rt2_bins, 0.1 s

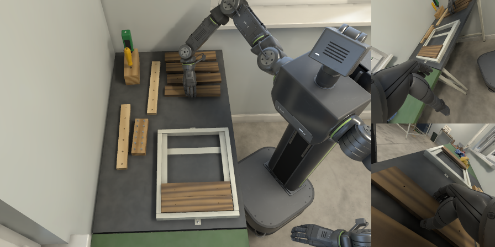R 247 -487 799, -8 4 -100, 50 87 0, 54, tips 14 7 105, 18 73 105, 3 73 105, -10 73 102, -23 72 92. L 331 341 957, 0 0 -100, -50 87 0, 81, tips 13 10 103, 18 -89 104, 3 -90 105, -11 -90 102, -24 -88 86. Base. Camera 792 322 1993, -28 -46 -84, -85 53 0

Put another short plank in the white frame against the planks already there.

0 130 132 143 128 128 128 131 128 128 128 128 128 128 128 128 128 128 128 128 128 128 128 128 128 128 128 128 128 0 128 128 128 128 128 128 128 128 128 128 128 128 128 128 128 128 128 128
